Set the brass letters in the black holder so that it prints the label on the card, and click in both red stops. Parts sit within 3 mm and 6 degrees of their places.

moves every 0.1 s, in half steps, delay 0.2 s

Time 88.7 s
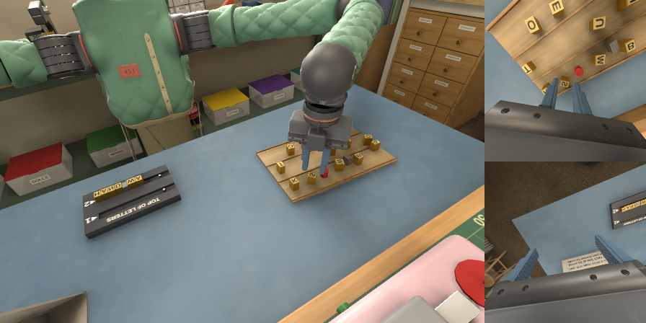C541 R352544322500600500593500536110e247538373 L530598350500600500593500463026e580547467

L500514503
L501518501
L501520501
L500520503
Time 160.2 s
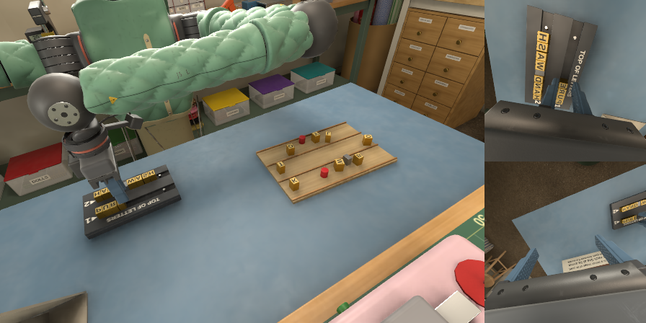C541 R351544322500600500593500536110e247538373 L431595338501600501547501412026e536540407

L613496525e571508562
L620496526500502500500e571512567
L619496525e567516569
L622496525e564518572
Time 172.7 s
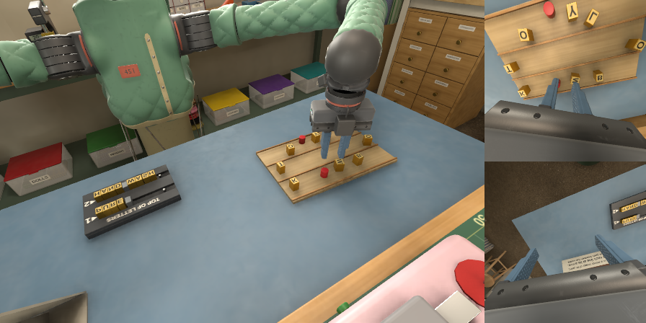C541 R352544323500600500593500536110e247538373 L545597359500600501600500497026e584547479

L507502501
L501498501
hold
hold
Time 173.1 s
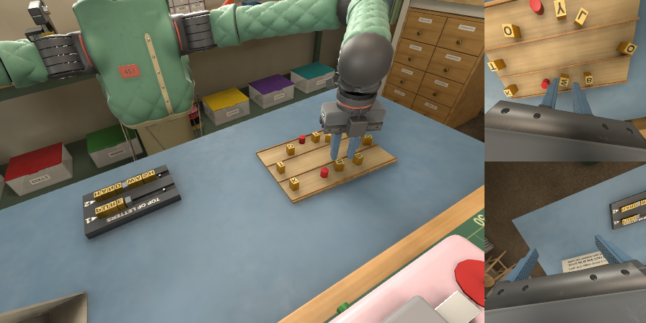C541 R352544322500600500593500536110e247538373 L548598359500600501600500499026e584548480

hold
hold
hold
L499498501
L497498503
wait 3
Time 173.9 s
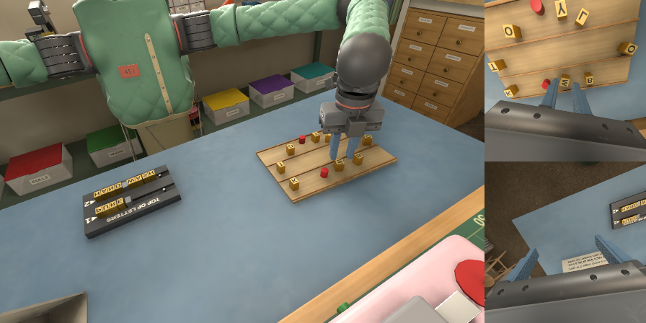C541 R352544322500600500593500536110e247538373 L548598359500600501600500499026e584548480

L501500501
L501506501
L499514501
L499520501
L500520503
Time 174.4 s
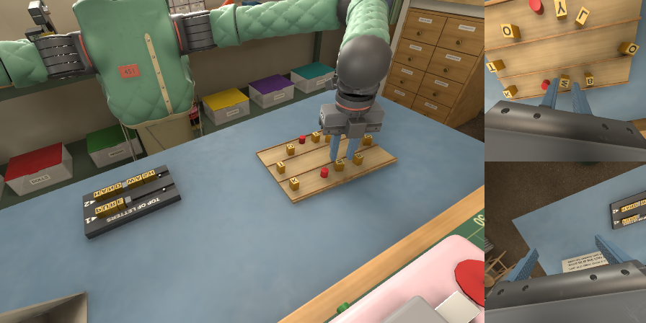C541 R352544322500600500593500536110e247538373 L548600359500600501600500499026e584548480

L500518503
L500512503
L500504503500498500484
hold
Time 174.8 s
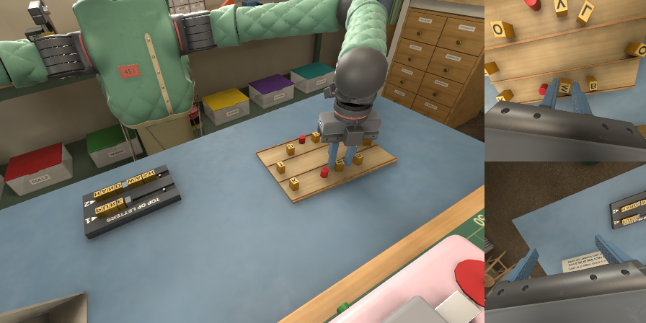C541 R352544322500600500593500536110e247538373 L548605359500600501600500499026e584550480

hold
hold
hold
hold
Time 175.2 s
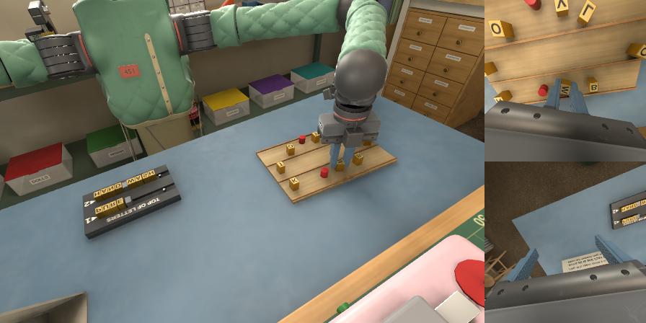C541 R352544322500600500593500536110e247538373 L548605359500600501600500500017e584550480

L499496501500500500493
L499486501
L499472501
L499460501
L496452501500502500500
L482456499500506500500e491480477
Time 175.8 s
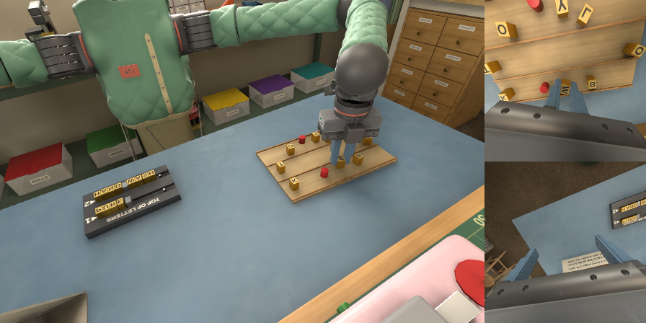C541 R352544322500600500593500536110e247538373 L548600359500600501600500500017e584549480

L459468496500512500500
L426482489500520500500
L397494485500526500500
L381498484500532500500e474492427
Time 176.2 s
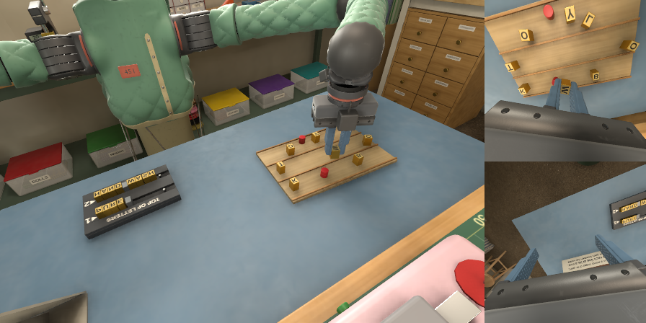C541 R352544323500600500593500536110e247538373 L538593357500600501600500491017e583545475

L375498484500534500500e470488422
L375498484499534501500e466492418
L373498484500534503500e461496414
L375498484501532501500e459498414
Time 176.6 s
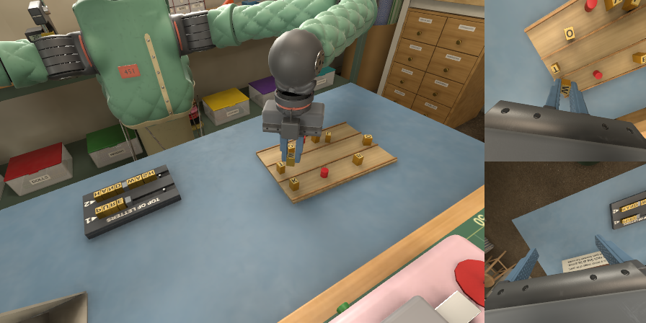C541 R352544322500600500593500536110e247538373 L515593354501600501595499469017e579543465

L378498484500532500500e451500410
L374498482499534501500e447496411
L375498484499534501500e442494411
L375498484499534501500e437500410
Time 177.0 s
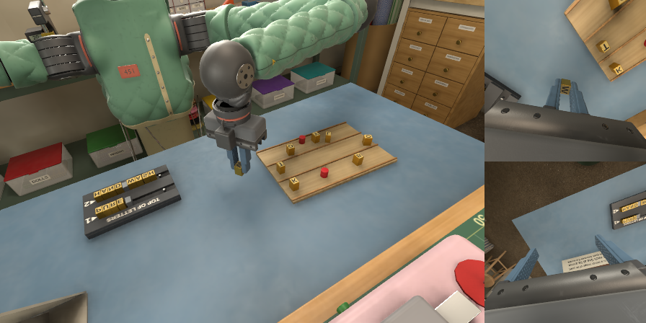C541 R351544322500600500593500536110e247538373 L483594348501600501583500444017e567541442

L378498484501534501500e430502408
L380500485501534501500e425502411
L380500485499532501500e425506417
L391500485499530501500e426508424
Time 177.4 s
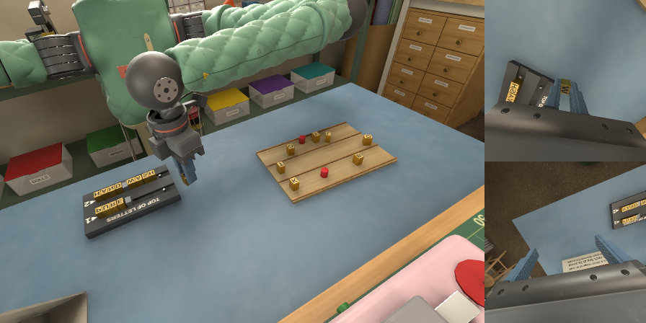C541 R351544322500600500593500536110e247538373 L456594344501600502565501424017e553539423

L405504488499526501500e430508434
L433506493499518501500
L460504497499512501500
L482502499
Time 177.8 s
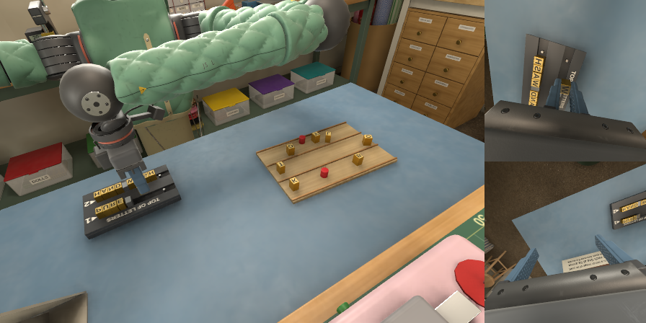C541 R351544322500600500593500536110e247538373 L436596341501600501550501413017e542539412

hold
L500496503500500500500
L500496503
hold
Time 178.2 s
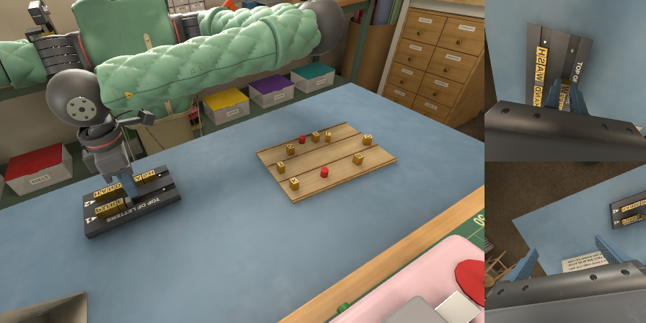C541 R352544322500600500593500536110e247538373 L432596340500600501547500412017e538540409

hold
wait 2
L503496503
hold
L503496503
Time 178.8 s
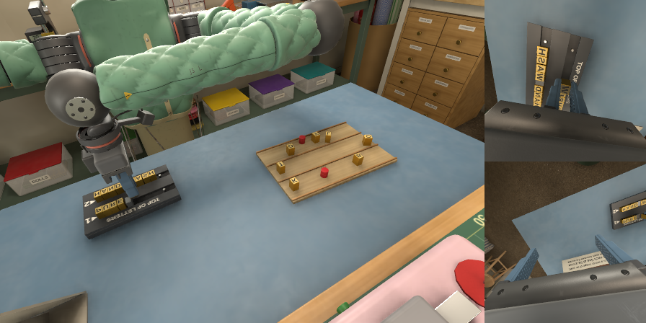C541 R351544322500600500593500536110e247538373 L432596340501600501547501412017e538540409

hold
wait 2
L500502503
L500510503
L500516503
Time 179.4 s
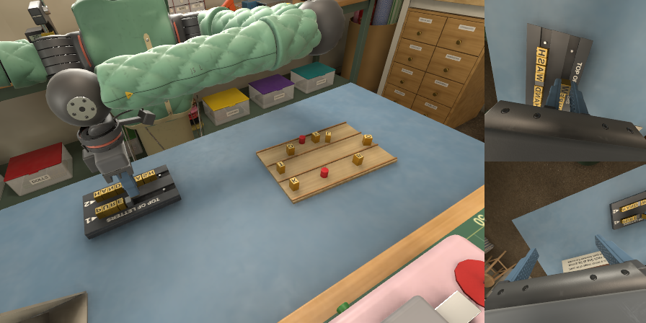C541 R351544322500600500593500536110e247538373 L433597340501600501547501412017e538540409

L501518501
L503518503
L501514504
L500510503
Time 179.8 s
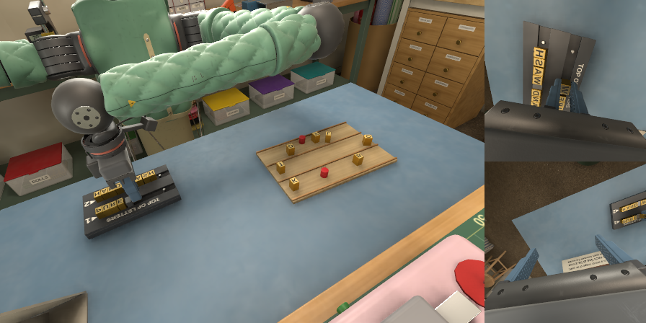C541 R351544322500600500593500536110e247538373 L433601340501600501547501412017e538543408

L499506501
L497502500
L497498500
L497498500
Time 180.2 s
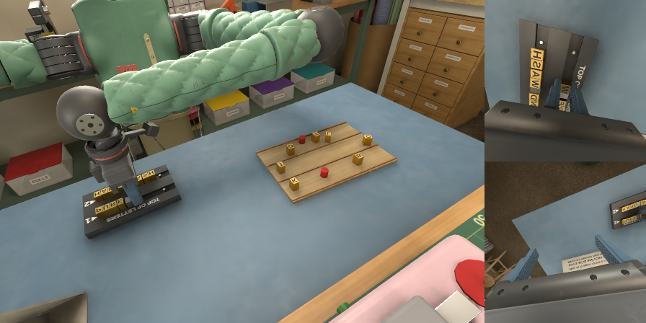C541 R351544322500600500593500536110e247538373 L432603340501600501547500412017e538544408

hold
hold
hold
L500500503500500500514
L500500503500500500509
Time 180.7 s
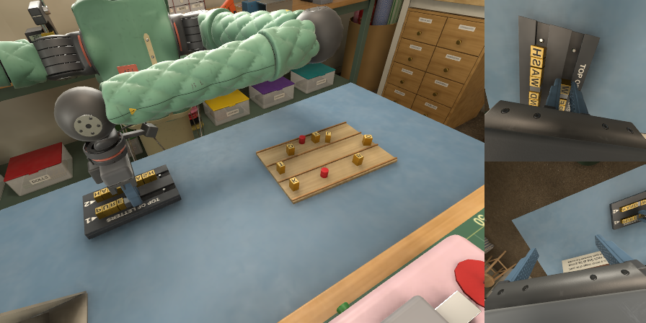C541 R351544322500600500593500536110e247538373 L432603340501600501547500412017e538544408

hold
hold
L501492501
L501484501
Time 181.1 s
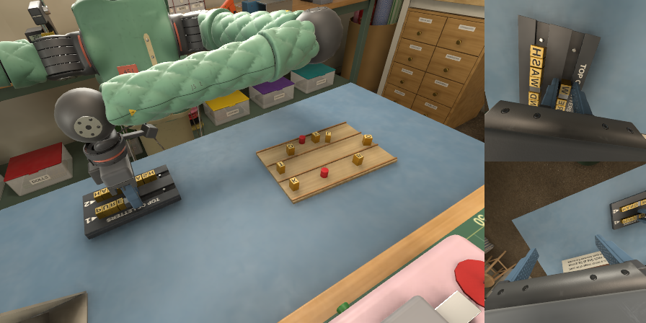C541 R351544322500600500593500536110e247538373 L432604340501600501547501412026e538544407

L503474503
L504464504e497486500
L520466508500496500500e506482508
L544472515500490500500
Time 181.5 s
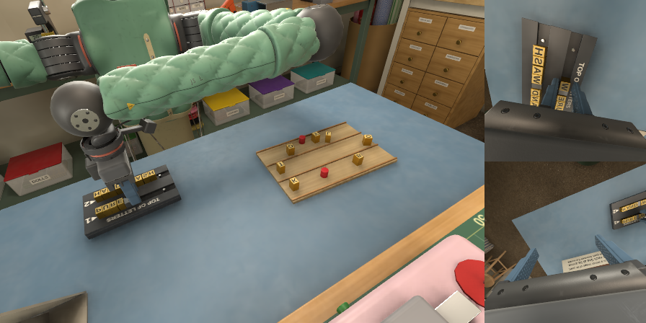C541 R351544322500600500593500536110e247538373 L432599340501600501547501412026e538542408

L575480524500486500500
L601488529500482500500
L615496535500478500500e571508570
L619498536500476500500e574510579
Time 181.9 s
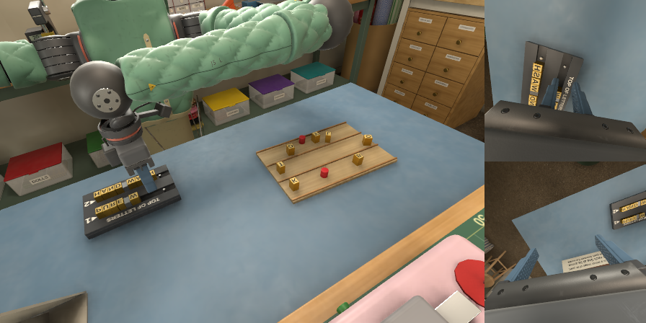C541 R352544322500600500593500536110e247538373 L447595344501600501556500417026e549540419

L622496536500476500500e570510583
L619496536500478500500e563512582
L622496536500476500500e558516583
L622496536501476499500e554514585
